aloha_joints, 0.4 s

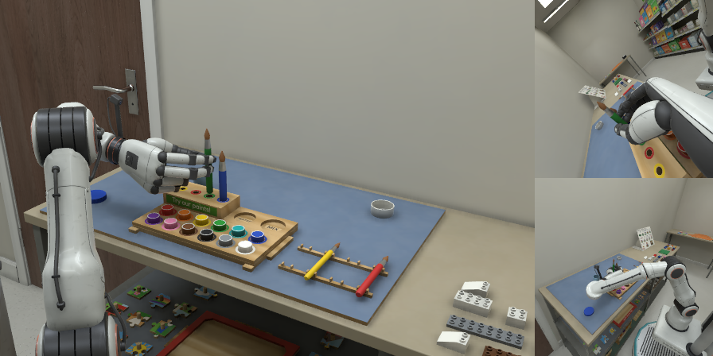R joints -37 27 89 -127 149 145, 602 74 150, 66 -72 -21, -73 -68 1, 10, tips 21 51 177, 33 82 178, 9 82 178, -15 61 79, -31 60 72. Torso joints 307. Base. Camera -509 -580 677, 84 37 -41, 41 -91 1
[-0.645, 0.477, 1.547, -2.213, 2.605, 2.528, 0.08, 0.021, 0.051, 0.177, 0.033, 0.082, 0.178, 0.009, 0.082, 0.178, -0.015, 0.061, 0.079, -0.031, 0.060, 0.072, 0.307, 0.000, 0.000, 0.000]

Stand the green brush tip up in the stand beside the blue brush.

[-0.644, 0.490, 1.552, -2.195, 2.589, 2.548, 0.00, 0.022, 0.068, 0.171, 0.032, 0.075, 0.175, 0.008, 0.074, 0.174, -0.014, 0.061, 0.079, -0.030, 0.059, 0.072, 0.307, 0.000, 0.000, 0.000]
